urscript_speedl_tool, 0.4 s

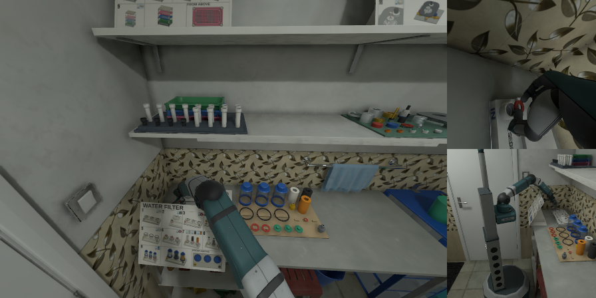R -274 781 664, 9 99 8, -68 0 73, 9, tips 18 30 106, 18 63 108, 6 45 65. Base. Camera 847, 0 50 86, 100 0 0

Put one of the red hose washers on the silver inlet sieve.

speedl(in_tool([0.005, 0.000, 0.039, 0.00, 0.00, 0.00]), a=5)
rq_move(241)
set_thumb([0.000, 0.000, 0.000])
set_index([0.000, 0.000, 0.000])
set_middle([0.000, 0.000, 0.000])
set_base([0.000, 0.000, 0.000])
